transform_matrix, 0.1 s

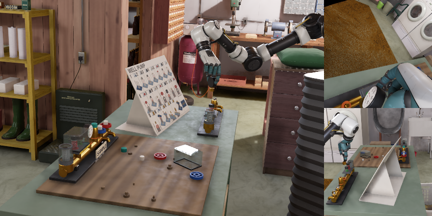R 467 -416 1084, 0 1 -100, 24 97 1, 27, tips 17 19 124, 16 76 126, 6 45 62, -10 43 56, -22 42 51. Base. Camera 1874 811 1482, -64 -71 -28, -75 66 4
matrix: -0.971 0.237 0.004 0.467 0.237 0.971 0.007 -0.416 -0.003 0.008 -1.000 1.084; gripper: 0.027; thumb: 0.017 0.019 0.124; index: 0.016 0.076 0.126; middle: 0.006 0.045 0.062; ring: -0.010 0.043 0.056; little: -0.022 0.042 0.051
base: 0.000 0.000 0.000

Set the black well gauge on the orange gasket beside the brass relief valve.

matrix: -0.973 0.232 0.002 0.469 0.232 0.973 0.008 -0.416 0.000 0.008 -1.000 1.085; gripper: 0.011; thumb: 0.019 0.043 0.119; index: 0.018 0.051 0.119; middle: 0.007 0.044 0.063; ring: -0.011 0.043 0.056; little: -0.021 0.041 0.052
base: -0.010 -0.006 0.003
